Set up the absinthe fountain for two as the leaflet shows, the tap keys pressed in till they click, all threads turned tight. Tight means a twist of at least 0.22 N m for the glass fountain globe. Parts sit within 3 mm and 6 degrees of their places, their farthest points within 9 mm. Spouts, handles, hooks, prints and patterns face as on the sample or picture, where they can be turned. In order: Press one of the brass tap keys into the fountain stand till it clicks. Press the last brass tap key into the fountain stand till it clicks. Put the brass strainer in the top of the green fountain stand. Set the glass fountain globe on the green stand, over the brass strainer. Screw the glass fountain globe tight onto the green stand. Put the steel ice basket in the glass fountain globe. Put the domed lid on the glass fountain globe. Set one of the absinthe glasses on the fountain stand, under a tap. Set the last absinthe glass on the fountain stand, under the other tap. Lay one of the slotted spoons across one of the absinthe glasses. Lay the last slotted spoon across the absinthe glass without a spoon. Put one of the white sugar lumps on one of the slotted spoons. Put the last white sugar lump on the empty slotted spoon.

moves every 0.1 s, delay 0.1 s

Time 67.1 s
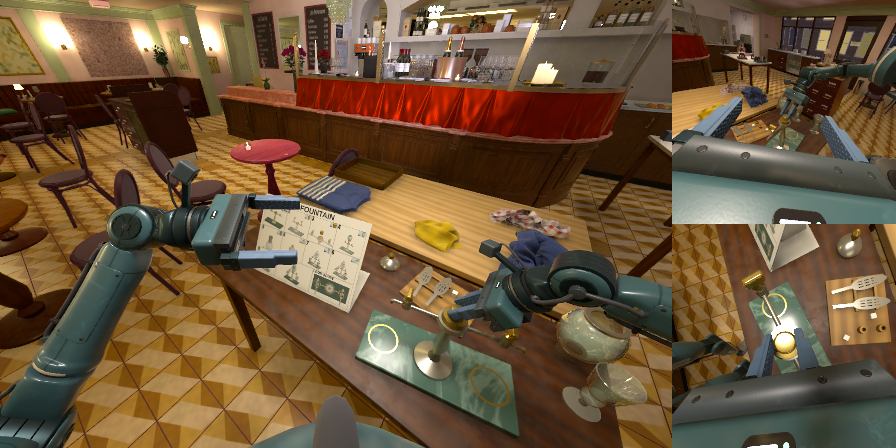C537 R567609322462586534566499575029e635558245 L488554320599507511510512401110e403597265 E500536

R500505500
R499505500500500500520
hold
hold
hold
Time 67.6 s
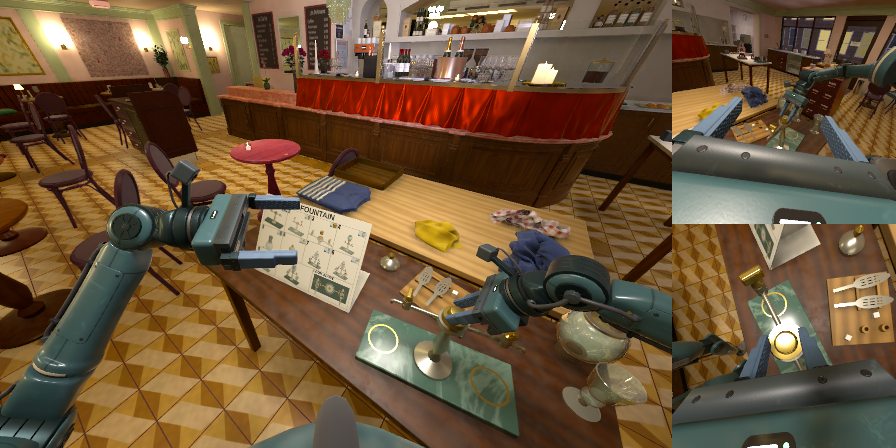C537 R567611322462586534566499575049e635559245 L488554320599507511510512401110e403597265 E500536

R501499500
R502495499
R504489497500500500540
R507481495499501500540
R511477496498503500540
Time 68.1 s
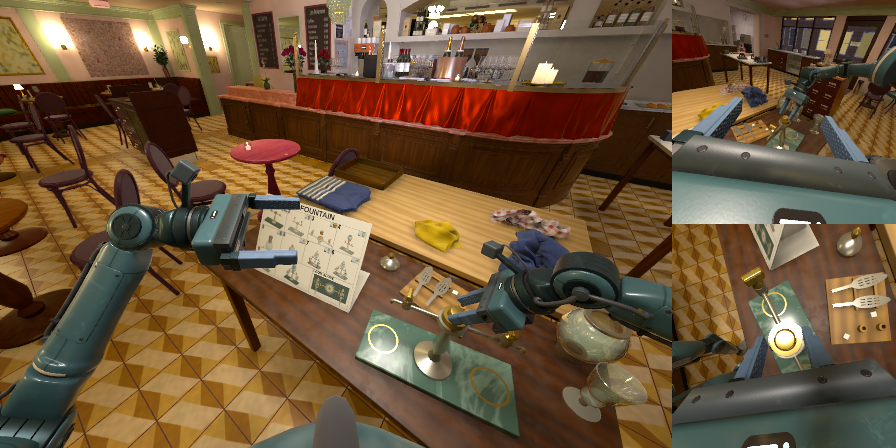C537 R569606321462586534566499575058e636555244 L488554320599507511510512401110e403597265 E500536

R516480500497509500540
R521485504494514499535
R523489507493516499500
R525492509493517499500
R527494509493517499500
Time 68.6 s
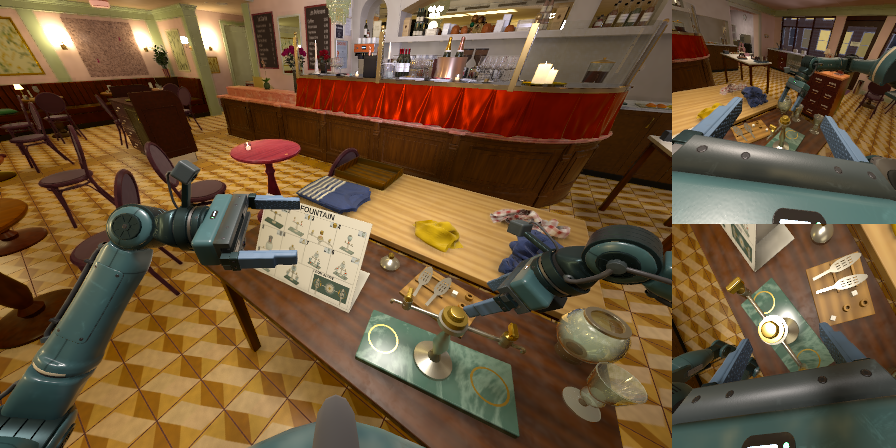C537 R581597324473590533584506554102e637550242 L488554320599507511510512401110e403597265 E500536

R529495510493518499500
R532498511493517499500
R535501512493517499500
R538504512493517499500
R542506512493517499500
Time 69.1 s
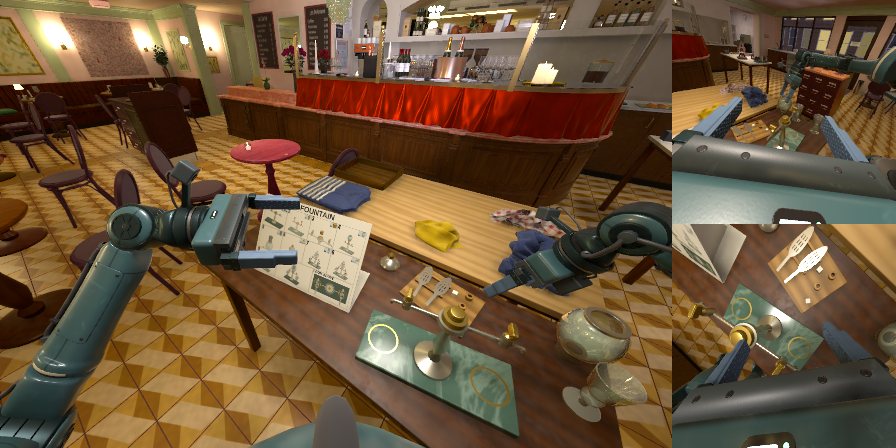C537 R600597330484595528597510523102e637552245 L488554320599507511510512401110e403598265 E500536

R545509511493517499500
R546511510493517499500
R548513508493517499500
R549515505493517499500
R551517502493517498500
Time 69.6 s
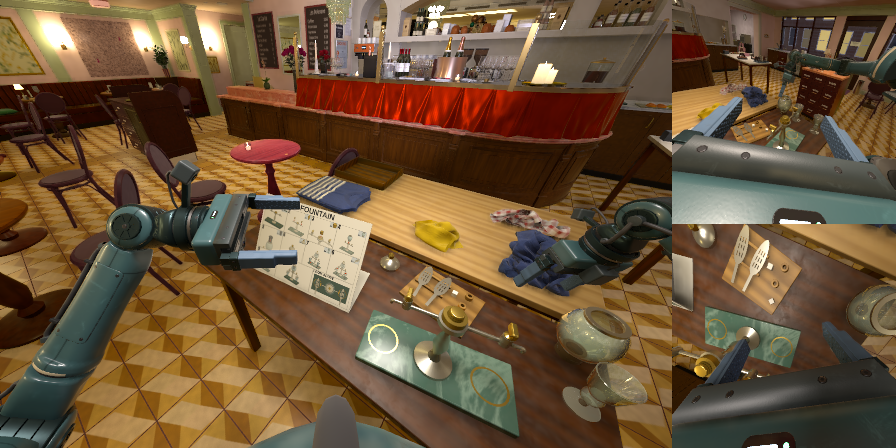C537 R623603333491598520599510492102e635556248 L488554320599507511510512401110e403597265 E500536

R550518500494517498500
R551519497493517498500
R551520495493517499500
R550520493493517499500
R548520491493516498500
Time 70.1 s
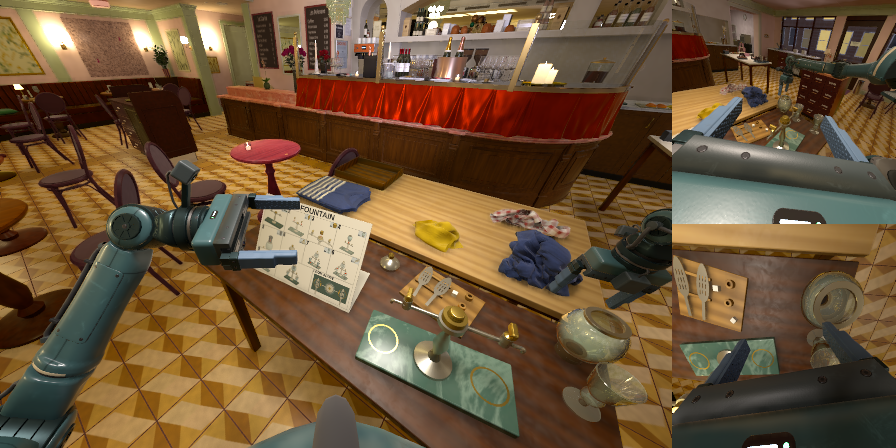C537 R650613331497600509592506461102e633560254 L488554320599507511510512401110e403597265 E500536

R544518490494515498500
R537515491495513498500
R526510494497509499500
R515506496498506499500
R507503498
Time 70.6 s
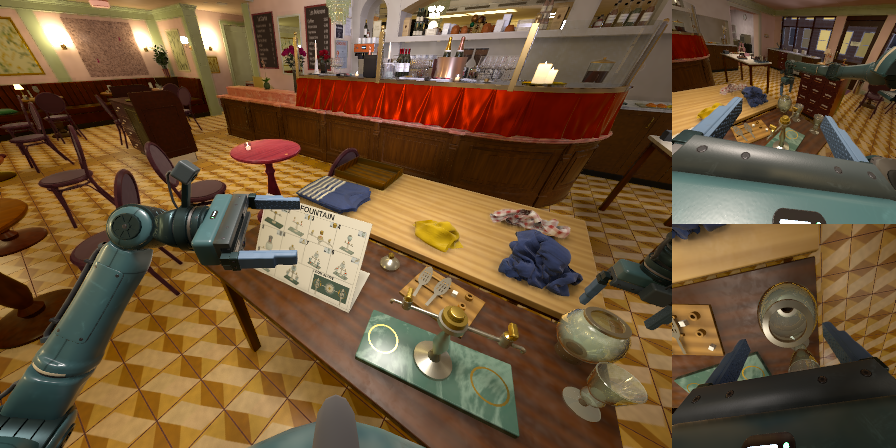C537 R667621327499600501581501442102e629563262 L488554320599507511510512401110e403597265 E500536

hold
hold
hold
hold
R500505500
R500511500
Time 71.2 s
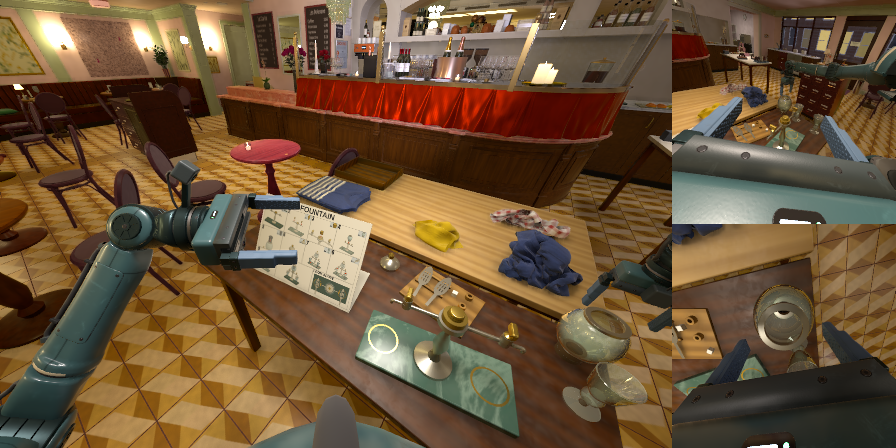C537 R667622327500600500581501441102e629563262 L488554320599507511510512401110e403598265 E500536

R499515500
R499516501
R500514500
R500511500
R500506500
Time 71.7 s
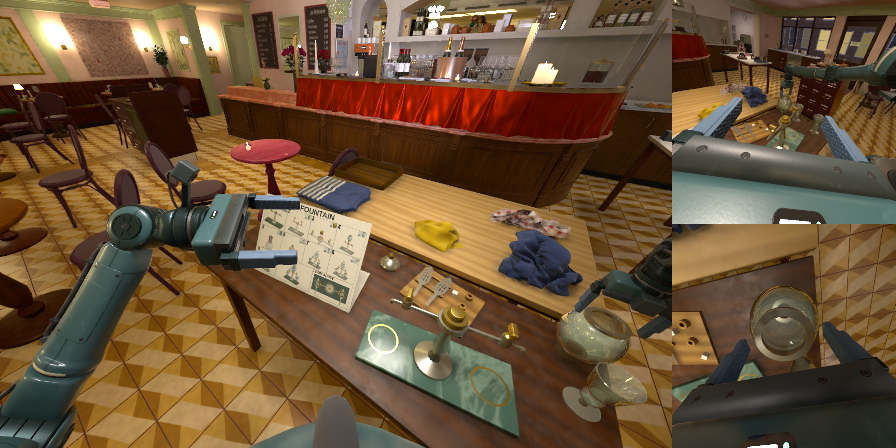C537 R667629327500600500581501441102e628566264 L488554320599507511510512401110e403598265 E500536

hold
hold
R500499500500500500460
R500499500500500500460
R500500500500500500460
R500500500500500500460
